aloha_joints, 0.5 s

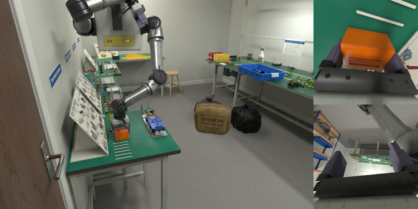R joints 103 -10 -64 122 89 -92 32, 207 166 646, 16 43 -89, -95 -16 -25, 94. L joints 32 7 -64 65 32 -77 -110, 454 17 37, 0 -1 -100, 32 -95 1, 79. Torso joints 566. Base. Camera 1505 200 674, -92 3 -40, 4 100 -1
[0.550, 0.121, -1.120, 1.142, 0.562, -1.336, -1.915, 0.85, 1.792, -0.174, -1.117, 2.130, 1.548, -1.599, 0.553, 1.00, 0.566, 0.000, 0.000, 0.000]

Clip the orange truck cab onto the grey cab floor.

[0.538, 0.247, -1.103, 1.469, 0.590, -1.531, -1.832, 0.74, 1.792, -0.174, -1.117, 2.130, 1.548, -1.599, 0.553, 1.00, 0.566, 0.000, 0.000, 0.000]
